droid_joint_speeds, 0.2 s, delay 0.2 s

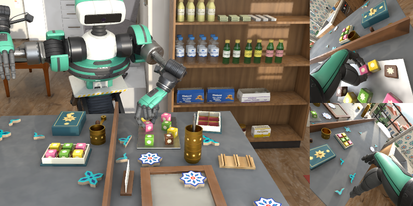R joints 139 90 -82 113 -88 94 -157, 445 -396 229, 0 0 -100, 100 0 0, 96, tips 15 -12 123, 21 106 124, 4 106 125, -13 107 122, -28 104 102. L joints 85 14 -40 60 77 -91 -49, 645 49 40, 0 1 -100, -12 99 0, 26, tips 15 -27 124, 24 -68 126, 7 -69 125, -10 -40 62, -21 -39 56. Torso joints 144. Base. Camera 1724 -333 602, -86 33 -39, 35 93 0

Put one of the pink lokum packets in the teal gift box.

[0.00, 0.00, 0.00, 0.00, 0.00, 0.00, 0.00, 0.00, 0.000, 0.000, 0.000, 0.000, 0.000, 0.000, 0.000, 0.000, 0.000, 0.000, 0.000, 0.000, 0.000, 0.000, 0.000, 0.15, -0.02, 0.05, -0.03, 0.03, -0.13, 0.06, 0.89, 0.000, 0.000, 0.000, 0.000, 0.000, 0.000, 0.000, 0.000, 0.000, 0.001, -0.004, -0.008, -0.004, 0.000, -0.006, 0.000, 0.000, 0.000, 0.00]
